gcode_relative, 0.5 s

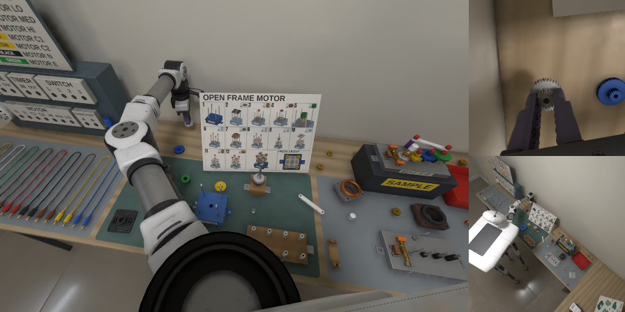R 916 93 88, 1 -1 -100, -100 4 -1, 15. Base. Head -9 52. Camera 244 -11 664, 61 -9 -79, -15 -99 0

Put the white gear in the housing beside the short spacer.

G91 G1 X-8.1 Y-6.9 Z136.9 A-0.2 B0.1 C0.0 S0.0
